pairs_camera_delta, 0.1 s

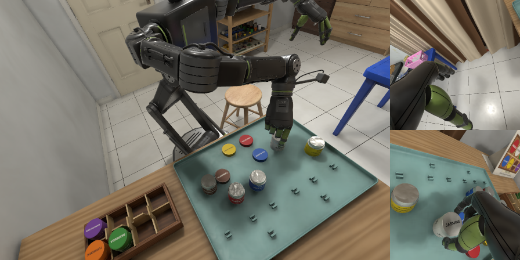R 289 19 610, 17 66 73, -26 75 -61, 38, tips 15 11 124, 15 82 125, 6 45 64, -10 43 56, -22 41 51. L 457 -368 730, 16 67 73, -77 -38 52, 96, tips 15 12 123, 21 -106 124, 4 -106 125, -13 -107 122, -28 -104 102. Base. Camera 570, -17 -67 -73

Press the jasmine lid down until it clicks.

R: position x=+0 y=-2 z=-1 rotation rx=+0.0 ry=+0.0 rz=+0.0 grip=+1 thumb thumb_x=+0 thumb_y=-1 thumb_z=+0 index index_x=+0 index_y=+0 index_z=+0 middle middle_x=+0 middle_y=+0 middle_z=+6 ring ring_x=+0 ring_y=-2 ring_z=+4 little little_x=+0 little_y=-1 little_z=+4 | L: position x=+0 y=+0 z=+0
